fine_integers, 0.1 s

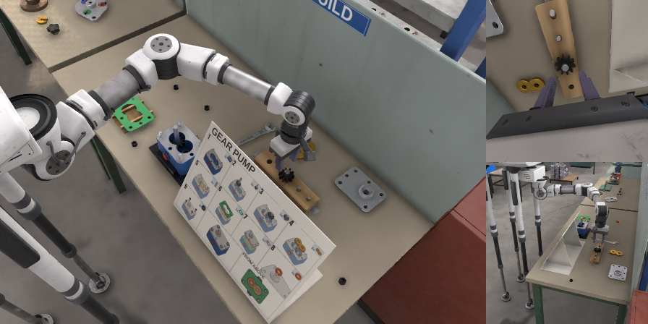R 761 -258 97, -1 -1 -100, -100 0 0, 44. Base. Camera 247 -644 998, 38 42 -82, 77 -63 3
76132,-25817,9740,22121,-22204,4,4441,0,0,0

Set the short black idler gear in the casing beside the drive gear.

76238,-26515,8741,22120,-22201,6,2941,4,-3,1
